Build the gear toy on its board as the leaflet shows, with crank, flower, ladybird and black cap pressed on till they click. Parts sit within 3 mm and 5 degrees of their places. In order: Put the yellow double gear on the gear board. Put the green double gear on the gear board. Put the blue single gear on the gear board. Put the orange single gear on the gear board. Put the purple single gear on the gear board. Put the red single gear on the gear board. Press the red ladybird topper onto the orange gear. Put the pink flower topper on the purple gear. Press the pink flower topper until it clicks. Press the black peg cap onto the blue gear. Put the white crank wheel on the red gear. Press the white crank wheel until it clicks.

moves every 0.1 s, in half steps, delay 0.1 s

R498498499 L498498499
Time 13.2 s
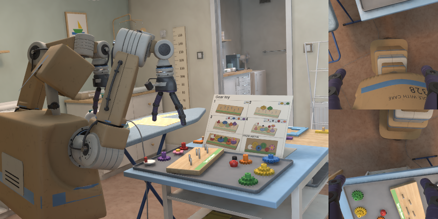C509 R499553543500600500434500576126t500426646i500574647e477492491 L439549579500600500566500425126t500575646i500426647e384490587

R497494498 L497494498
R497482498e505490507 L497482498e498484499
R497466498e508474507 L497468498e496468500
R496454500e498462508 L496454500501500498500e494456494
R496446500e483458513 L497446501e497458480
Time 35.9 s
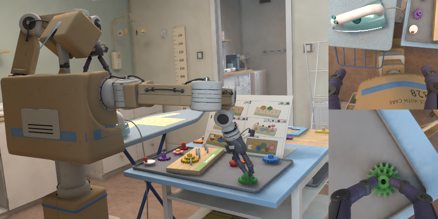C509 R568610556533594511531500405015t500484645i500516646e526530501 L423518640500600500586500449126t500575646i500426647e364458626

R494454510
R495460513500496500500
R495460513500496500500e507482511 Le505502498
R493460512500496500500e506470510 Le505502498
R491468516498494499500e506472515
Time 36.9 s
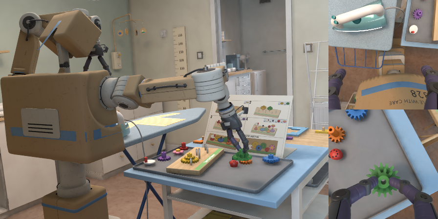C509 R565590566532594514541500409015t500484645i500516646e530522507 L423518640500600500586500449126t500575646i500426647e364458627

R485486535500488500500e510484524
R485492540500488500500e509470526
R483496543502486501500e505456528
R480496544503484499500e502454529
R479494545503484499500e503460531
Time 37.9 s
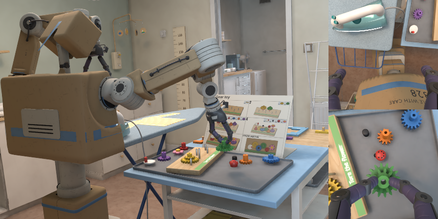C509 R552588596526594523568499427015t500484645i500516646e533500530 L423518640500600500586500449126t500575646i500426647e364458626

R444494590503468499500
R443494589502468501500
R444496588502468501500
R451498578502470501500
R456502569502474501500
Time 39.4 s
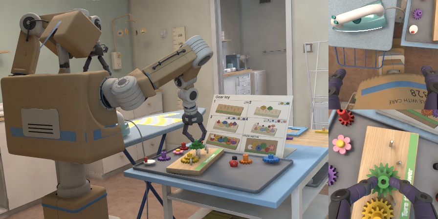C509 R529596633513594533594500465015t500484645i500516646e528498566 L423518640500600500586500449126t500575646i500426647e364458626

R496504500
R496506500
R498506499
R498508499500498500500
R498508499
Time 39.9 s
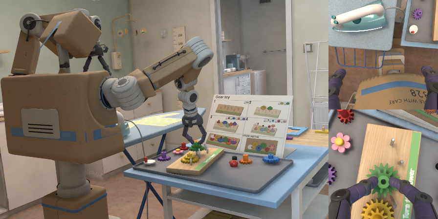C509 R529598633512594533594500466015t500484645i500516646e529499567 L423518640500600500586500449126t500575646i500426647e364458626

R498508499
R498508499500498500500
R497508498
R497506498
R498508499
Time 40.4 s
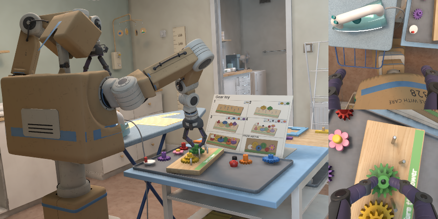C509 R529601633511594533595500467015t500484645i500516646e529501567 L423518640500600500586500449126t500575646i500426647e364458626

R498508499
R497508498
R498508499
R498506499t500505499i500492498
Rt500501500i500499500
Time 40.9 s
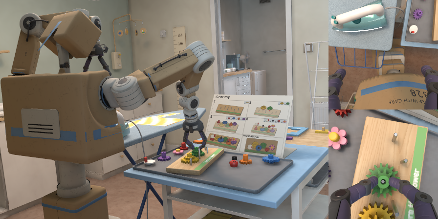C509 R529604633511594533595500467015t500484645i500516646e530502568 L423518640500600500586500449126t500575646i500426647e364458626

Rt500498500i500502500
Rt500497500i500504500
hold
hold
Rt500498500i500502500
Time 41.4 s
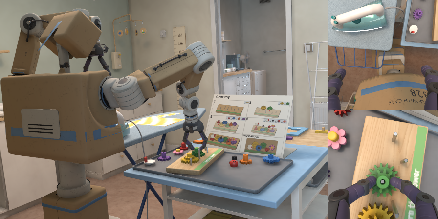C509 R529605633511594533595500467023t500480646i500520646e530503568 L423518640500600500586500449126t500575646i500426647e364458626

Rt500498500i500502500
Rt500498500
hold
Rt500499500i500501500
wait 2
R498468499
R506442497t500496500i500504500
R532438488
R558448478
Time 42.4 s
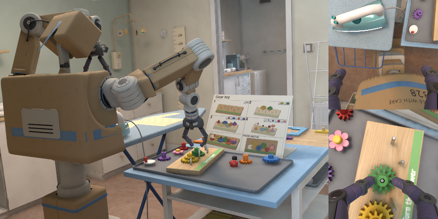C509 R530599633511594533595500467030t500476646i500523646e529499566 L423518640500600500586500449126t500575646i500426647e364458626

R569466475
R568482477
R555492480e510514478
R541496484
R529496489
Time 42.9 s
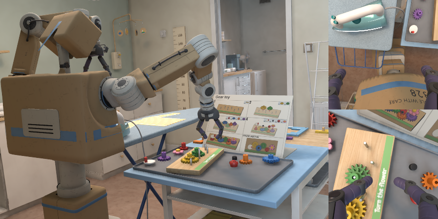C509 R547591627511594533595501468036t500474646i500526646e531498556 L423518640500600500586500449126t500575646i500426647e364459626

R520496493
hold
R499496497
hold
hold
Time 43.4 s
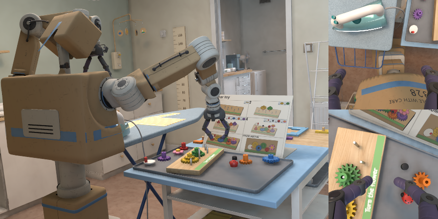C509 R552591626511594533595500467036t500474646i500526646e532499554 L423518640500600500586500449126t500575646i500426647e364459626

hold
R504494498501500498500
R517488491502504497500
R533478482504510493500
R551468474503514490500
R567458462504518489500
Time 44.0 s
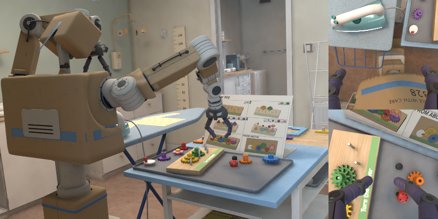C509 R555590624513593534594499465036t500473646i500526646e532499551 L423518640500600500586500449126t500575646i500426647e364459626

R581448450506522485500
R590444434507526483500
R595442421509530484500
R597444406511534485500e494498437
R593450392510538487500
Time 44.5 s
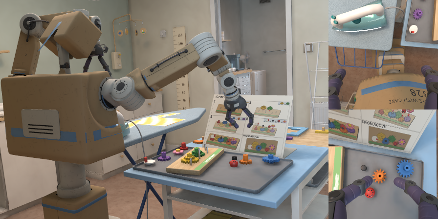C509 R580576609533588535583491445036t500473646i500526646e532497537 L423518640500600500586500449126t500575646i500426647e364459626

R585460383509538489500
R573476378509538492500
R560494378509538496500
R543514387509536500500
R529534399509534505500
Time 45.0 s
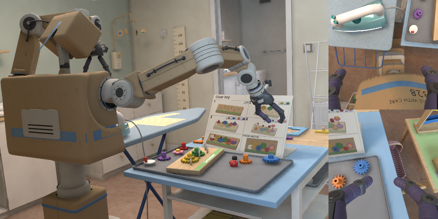C509 R603569577551581529558493419036t500473646i500526646e530503518 L423518640500600500586500449126t500575646i500426647e364459626

R516552419509530508500e501564462
R502564444507524511500e507572476
R492572470507518513500e511576493
R484574496506512515500e513574505
R478568522504504514500e516568521
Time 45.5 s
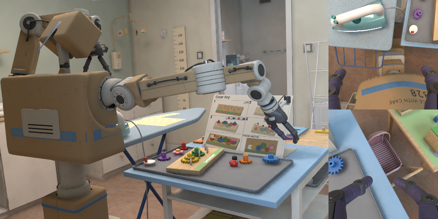C509 R607584559549584524536505407036t500473646i500526646e531520509 L423518640500600500586500449126t500575646i500426647e364459627

R473562544502498513500e520566534
R472548562500494512500e519552543
R474530575500490509500e520540555
R476514583499488506500e518532561
R477502581496486502500e517518563
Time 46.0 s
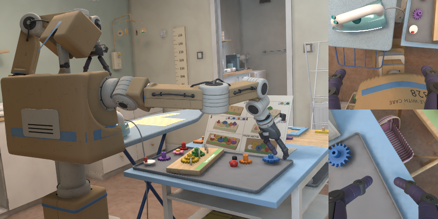C509 R602599570539588526537511408036t500473646i500526646e535534518 L423518640500600500586500449126t500575646i500426647e364459627

R481490579496486500500e515508563
R484480573495484497500e512498560
R486474566496486495500e511490554
R490468559494488494500e507488552
R492466546494490494500e506484547
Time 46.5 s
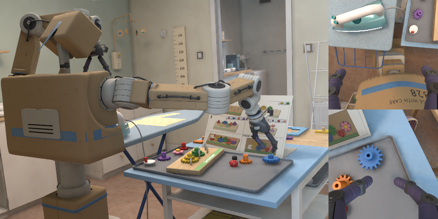C509 R597598593535590528550507414036t500473646i500526646e538536533 L423518640500600500586500449126t500575646i500426647e364459626

R494466538497490494500
R495472529497492494500
R494478522496496495500
R496484511498498496500
R495492504
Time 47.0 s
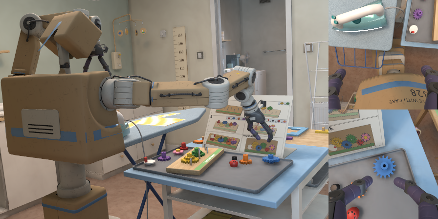C509 R596591603537589527557501418036t500473646i500526646e539532542 L423518640500600500586500449126t500575646i500426647e364459626

hold
hold
R505496503500510500500e500490516
R516496509500520500500e499486534
R522498515500528500500e497486549
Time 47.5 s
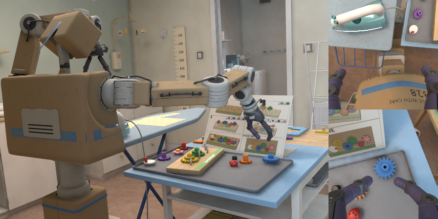C509 R597590604538589525555500417036t500473646i500526646e539531544 L423518640500600500586500449126t500575646i500426647e364459626

R523504516500532500500e494492559
R522518515501532498500e491500564
R516536512499528497500
R510544506499518497500
R503544502501510498500
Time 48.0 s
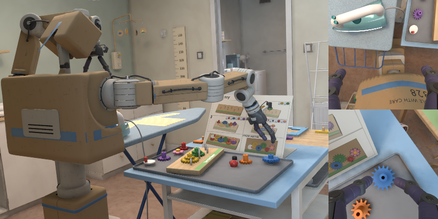C509 R603594608543589515533501406036t500473646i500526646e538530558 L423518640500600500586500449126t500575646i500426647e364459626

R500532500
R497520498
R497508498
hold
hold
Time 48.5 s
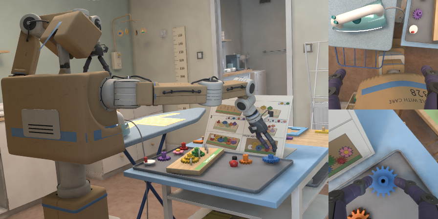C509 R605604608545589513526500404036t500473646i500526646e537534560 L423518640500600500586500449126t500575646i500426647e364459626

hold
R494510499
R494526499t500505500i500495500
R496530500t500511500i500489500
R497526498t500511500i500489500
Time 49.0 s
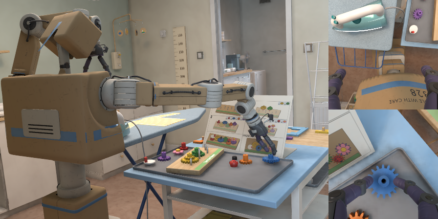C509 R605608608545589513527500404030t500476646i500524646e537536560 L423518640500600500586500449126t500575646i500426647e364459626

R497514498500500500500t500503499i500495499
Rt500499500i500499500
Rt500504499i500495498
Rt500508498i500489497
Rt500506499i500492498
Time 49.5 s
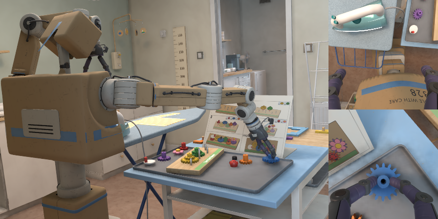C509 R605611608544589513527500404017t500483646i500517646e536538561 L423518640500600500586500449126t500575646i500426647e364459626

hold
Rt500504499i500494498
Rt500501499i500498499
Rt500499500i500501500
Rt500497500i500503500
Rt500496500i500504500
Rt500496500
hold
Rt500498500
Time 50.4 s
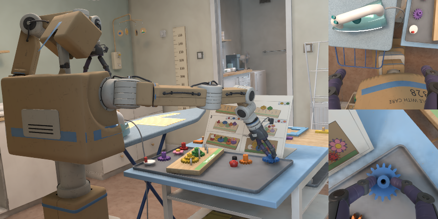C509 R605611608544589513527500404025t500479646i500521646e536538561 L423518640500600500586500449126t500575646i500426647e364459626

Ri500501500
R495498497
R495500497t500504500i500496500
R497500498
Rt500505500
Rt500505500i500496500
Rt500502500i500500501
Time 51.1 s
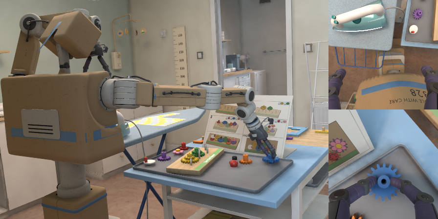C509 R605611608545589513527501404021t500481646i500518646e536538561 L423518640500600500586500449126t500575646i500426647e364459626

Rt500503499i500495499
Rt500506497i500490496
Rt500509496i500486494
Rt500508497i500487495
R494500499t500508497
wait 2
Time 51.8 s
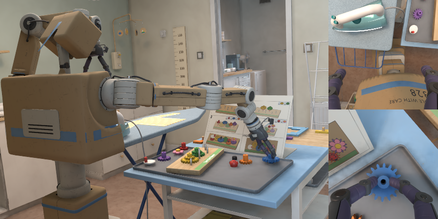C509 R605611608545589513526501404015t500484645i500516645e536538561 L423518640500600500586500449126t500575646i500426647e364459626

hold
Rt500506498i500490497
Rt500502499i500497499
Rt500499500i500501500
Rt500497500i500503500
Rt500496500i500503500
hold
Ri500503501
Rt500497501
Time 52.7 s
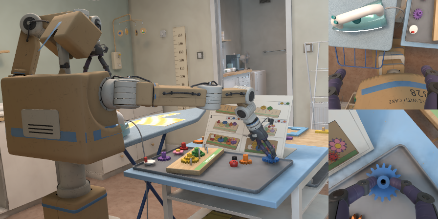C509 R605611608545589513526500404020t500481644i500518645e536538561 L423518640500600500586500449126t500575646i500426647e364459626

Ri500503501
R495502497t500497501
Rt500501502i500499502
R497504498
Rt500502501i500498501
R497506498t500504500i500496500
Rt500503499i500496499
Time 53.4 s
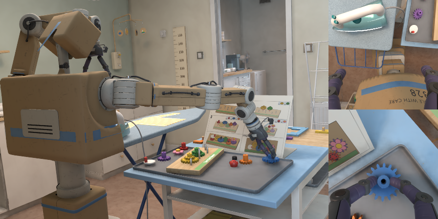C509 R605611608545588513526501404019t500482646i500518646e536538562 L423518640500600500586500449126t500575646i500426647e364459626

Rt500506498i500491497
Rt500509497i500486495
Rt500509497
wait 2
R495476497
R489448499
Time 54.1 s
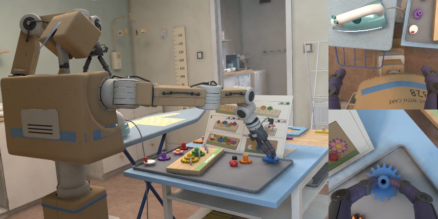C509 R605611608544589513527501404015t500484645i500516646e536538562 L423518640500600500586500449126t500575646i500426647e365459626

R469424503500496500500
R444418505500492500500t500508497i500489496
R423430510500488500500i500488496
R409450515500484500500e505480471
R403468517499482502500e504474477
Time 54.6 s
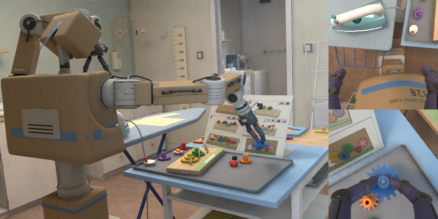C509 R592594610544588516533501406015t500484645i500516646e539532553 L423518640500600500586500449126t500575646i500426647e364459626

R397482515499482502500e501472487
R395490514499484502500e502474492
R395494514499484502500e499472502
R397496515498482503500e497468510 Le499498497
R393498518498480503500e496466516
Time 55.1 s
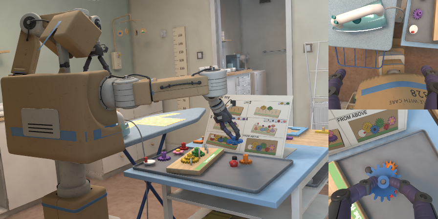C509 R565590615542588523548500412015t500484645i500516646e539525548 L423518640500600500586500449126t500575646i500426647e364458627

R395498514499482502500e492460526
R402498516499484502500e490458534
R411498514499486502500e488460537
R422498511499488502500e487462536
R438500508499490502500e487468532
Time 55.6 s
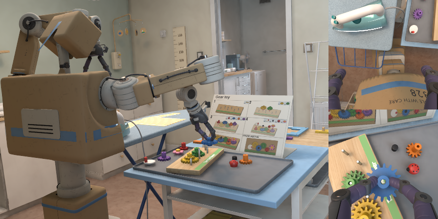C509 R540591619538588529561500421015t500484645i500516646e537514555 L423518640500600500586500449126t500575646i500426647e364458626

R450502506499490502500e487474527
R463502504t500507497i500490496e488478521
R477502503499496502500t500504498i500494498e492488514
R490500501t500503499i500496499
hold
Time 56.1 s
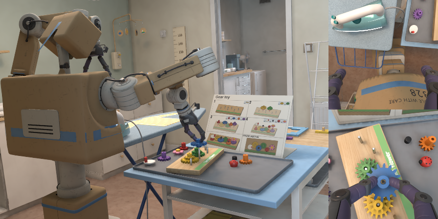C509 R530592620535589530565500424016t500483645i500516646e534507561 L423518640500600500586500449126t500575646i500426647e364459626

R497498498
hold
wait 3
R498500499
R498502499
R498504499
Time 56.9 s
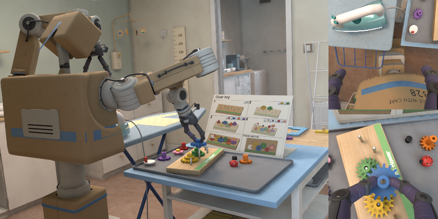C509 R530593620535589530566500425017t500483646i500516646e534507561 L423518640500600500586500449126t500575646i500426647e364459626

R498506499
R497508498
R497508498
R497508498
R498508499
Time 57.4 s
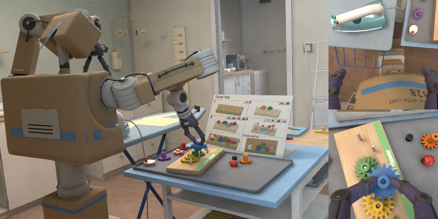C509 R530595620535589530566500425017t500483646i500516646e534509562 L423518640500600500586500449126t500575646i500426647e364459626

R498508499
R497508498
R496508500
R497508501
R498508499
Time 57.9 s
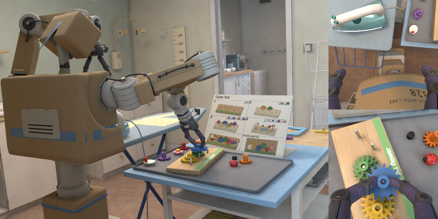C509 R530598620535589530566500424017t500483646i500516646e534511563 L423518640500600500586500449126t500575646i500426647e364459626

R497508498
R497508498
R497508501
R497508501
R498506499
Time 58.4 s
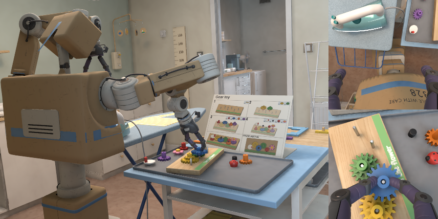C509 R530602620535589530566500425017t500483646i500517646e535513563 L423518640500600500586500449126t500575646i500426647e364459626

R498508499
R498508499
R496508500
R496504500t500502499i500497499
R498500499t500499500i500499500
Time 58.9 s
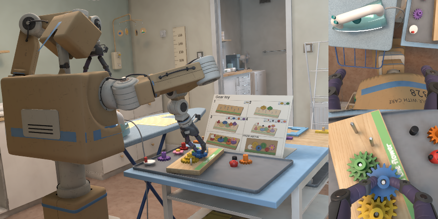C509 R530605620535589530566500425017t500483646i500517646e535515564 L423518640500600500586500449126t500575646i500426647e364459626

R498498499t500498500i500502500
Rt500496500i500504500
Ri500504500
Rt500497500
Ri500502500
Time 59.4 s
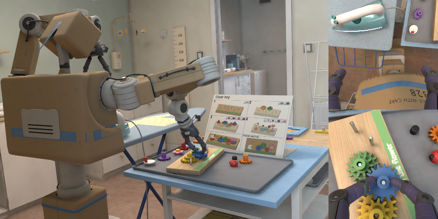C509 R530605620535589530566500425023t500479646i500520646e535515564 L423518640500600500586500449126t500575646i500426647e364459626

hold
Ri500502500
Ri500501500
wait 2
R501466498
R515440497499500502500t500496500i500504500
R552450493493498508500
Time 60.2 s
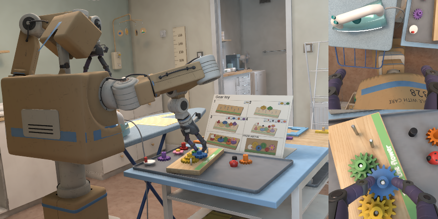C509 R531603620535589530566500425027t500478646i500522646e535514563 L423518640500600500586500449126t500575646i500426647e364459626

R588476490488498514500e510496450
R607490489486500517500
R608494488484500516500
R607496485484498516500
R602496486485498514500
